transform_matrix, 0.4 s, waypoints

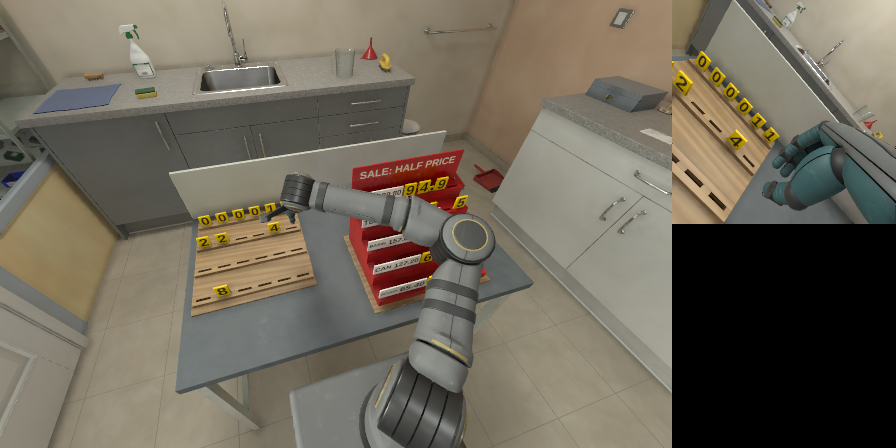R 558 103 184, 9 0 -100, 100 2 9, 16, tips 12 25 105, 18 54 105, 4 54 106. Base. Head -17 46. Camera 17 135 697, 67 -20 -72, -28 -96 0
matrix: -0.023 0.995 0.095 0.558 1.000 0.023 0.000 0.103 -0.002 0.095 -0.995 0.184; gripper: 0.016; thumb: 0.012 0.025 0.105; index: 0.018 0.054 0.105; middle: 0.004 0.054 0.106
base: 0.000 0.000 0.000
head: -0.288 0.799

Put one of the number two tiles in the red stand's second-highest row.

matrix: -0.007 0.990 0.143 0.595 1.000 0.007 0.000 0.248 -0.001 0.143 -0.990 0.114; thumb: 0.013 0.025 0.105
head: -0.290 0.799
